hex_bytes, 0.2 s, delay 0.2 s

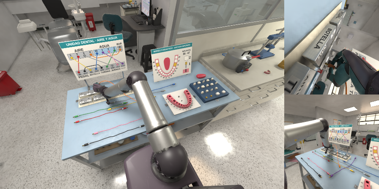R -367 728 701, -5 41 91, -99 6 -9, 2, tips 19 35 106, 18 58 108, 6 45 62, -10 44 55, -22 42 50. Base. Camera 1606, 0 77 64, 100 0 0

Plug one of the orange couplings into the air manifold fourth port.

800800800800800800FF3800800800800800800800800800800800800800800800800800800
